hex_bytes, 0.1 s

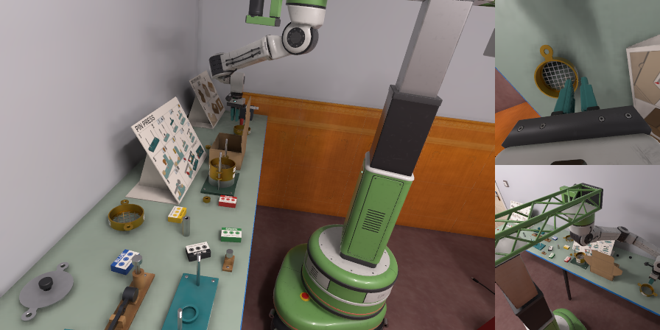R -22 508 1627, 0 100 0, -95 1 31, 16. Base. Camera 586, 5 44 90, 99 -10 0

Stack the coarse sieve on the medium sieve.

8027FD835800800800D38800800800
